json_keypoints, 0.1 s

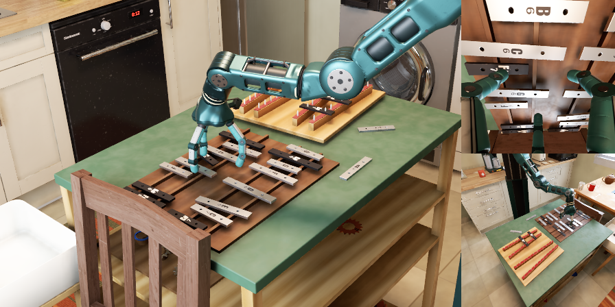R 485 369 46, -12 13 -98, -99 6 13, 111, tips 0 -65 152, 55 32 153, -55 32 153. Base. Camera -758 879 802, 80 -36 -48, -43 -90 -5
{"arm": {"points": [499.8, 353.3, 163.9, 550.1, 364.8, 37.4, 420.7, 372.3, 54.1], "thumb": [0.0, -64.5, 152.5], "index": [54.7, 31.6, 152.5], "middle": [-54.8, 31.6, 152.9]}, "base": [0.0, 0.0, 0.000]}

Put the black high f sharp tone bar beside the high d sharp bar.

{"arm": {"points": [500.1, 353.0, 173.2, 548.5, 364.7, 46.1, 420.0, 371.8, 64.3], "thumb": [0.0, -63.3, 152.9], "index": [55.1, 31.6, 152.5], "middle": [-55.1, 31.6, 152.9]}, "base": [0.1, 0.0, 0.000]}
